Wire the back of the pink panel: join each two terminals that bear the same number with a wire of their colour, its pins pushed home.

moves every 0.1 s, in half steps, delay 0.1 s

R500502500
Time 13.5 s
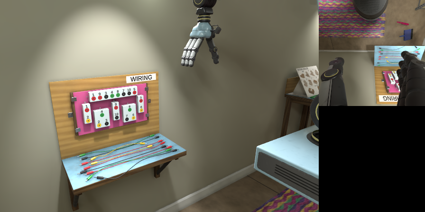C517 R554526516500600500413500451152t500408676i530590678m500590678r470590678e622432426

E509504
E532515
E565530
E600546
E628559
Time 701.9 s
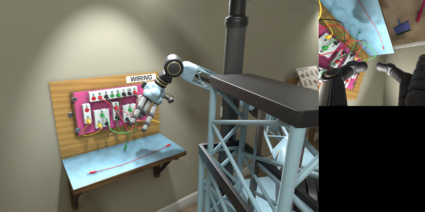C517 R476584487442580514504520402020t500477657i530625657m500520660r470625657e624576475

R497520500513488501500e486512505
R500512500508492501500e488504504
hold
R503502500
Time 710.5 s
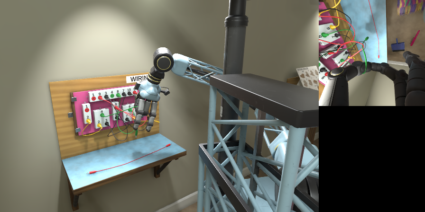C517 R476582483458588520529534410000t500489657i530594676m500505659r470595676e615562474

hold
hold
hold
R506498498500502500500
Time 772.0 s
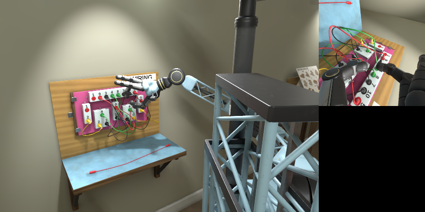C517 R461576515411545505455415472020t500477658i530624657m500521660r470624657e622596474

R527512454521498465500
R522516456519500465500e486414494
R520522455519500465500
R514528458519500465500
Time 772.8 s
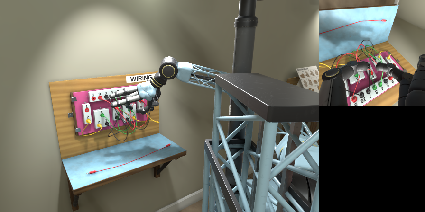C517 R470584498442578524423457453020t500477658i530624657m500521660r470624657e623562469

R505546462520500466500e438434491
R503546463519500468500e431442492
R503542469516500470500e431450492
R503536475514500475500e435458494
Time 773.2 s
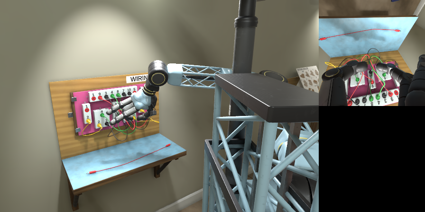C517 R471594491461585535416483448020t500477658i530624657m500521660r470624657e615550467

R503528480510500482500
R502518487507500487500
R503512492
hold
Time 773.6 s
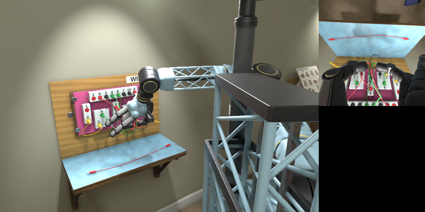C517 R471599487473587542415499448020t500477658i530624657m500521660r470624657e608543466

hold
hold
R501498499
R507488496500502503500
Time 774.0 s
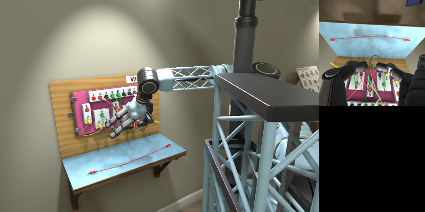C517 R471600486474587543415500448020t500477658i530624657m500521660r470624657e607543466

R514474492500504506500
R527448485500506511500e516486490
R534426480498508516500e530484487
R540412483496510518500e538484485
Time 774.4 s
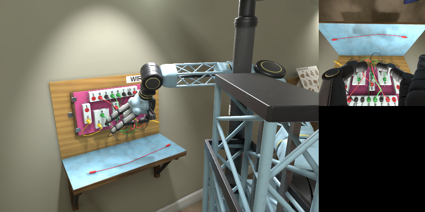C517 R474592484471585543413495450020t500477658i530624657m500521660r470624657e611540464

R533410490493510521500e535490488
R520420506486506525500e531510497
R507432521480504528500e518530510
R498442535476502530500e506546520
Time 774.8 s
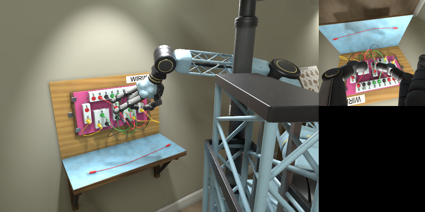C517 R479575483459582539413478456020t500477658i530624657m500521660r470624657e622539461

R491448542473500530500e497554525
R488452545473498530500e490558527
R486456545473498532500e486562528
R483470542476498532500e486570528
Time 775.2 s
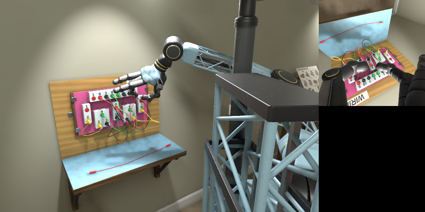C517 R477564491443578524420453463020t500477658i530624657m500521660r470624657e626550465

R480484545479498535500e486578528
R474504545481498538500e486592528
R471516545484498538500e484600527
R470524544484498538500e481606524
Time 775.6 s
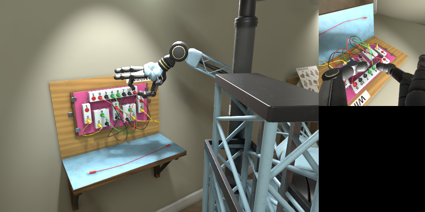C517 R472561500425565512435430471020t500477658i530624657m500521660r470624657e626566470

R470522544486498539500e476610521
R471522545486498540500e472616517
R470524544486498539500
R469526542484498538500
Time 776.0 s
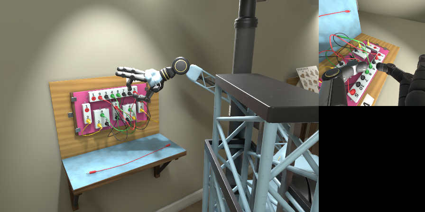C517 R465564509411544505456413479020t500477658i530624657m500521660r470624657e625589473

R466524539486498537500
R462530535490498530500e442588504
R459534529494498520500e441568502
R455534522497500511500e442540504
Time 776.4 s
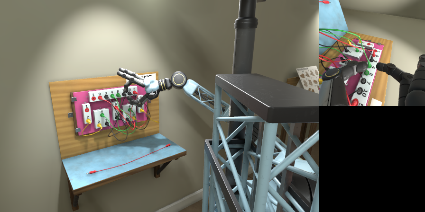C517 R457569517403524500476404486020t500477658i530624657m500521660r470624657e618610474

R455530519e445516507
R456518518e446498508
R459506515e445486510
R466500514e453486507
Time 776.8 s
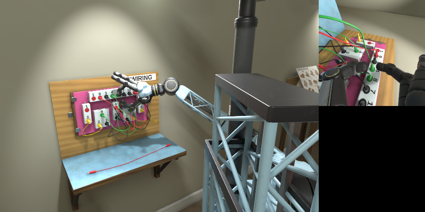C517 R447574521402521500479403487020t500477658i530624657m500521660r470624657e609615475

R472500511
R477502508
R482504507500500500500
R487504504
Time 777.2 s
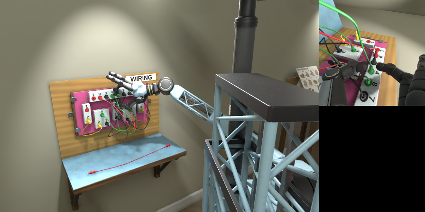C517 R441574524402521500479403487020t500477658i530624657m500521660r470624657e602613476

R494502503
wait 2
R501500499
hold
Rt500501500m500498500
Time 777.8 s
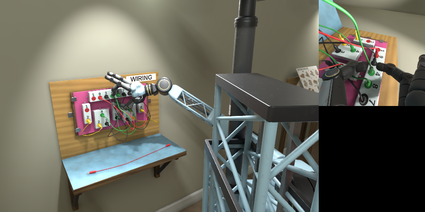C517 R440574524402521500479403487020t500477658i530624657m500521660r470624657e601613476

R503500497t500504500m500495500
Rm500495500
R503500497t500504500m500495500
Rt500504500m500495500
